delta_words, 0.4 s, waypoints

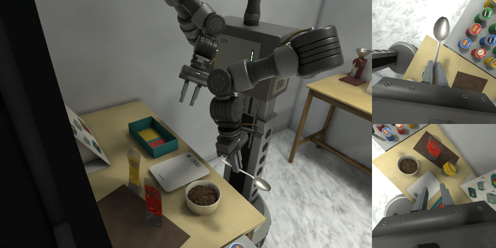R 16 462 881, -30 84 -46, -93 -36 -3, 30. L 178 569 645, 26 96 -9, -61 10 -79, 8. Base. Camera 808, 1 54 84, 100 -3 0

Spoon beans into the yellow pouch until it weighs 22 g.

R left 62 up 10 near 4 tipnear 12 cw 32 tipright 5 L left 4 up 3 away 8 tipaway 9 cw 33 tipright 3 close 8
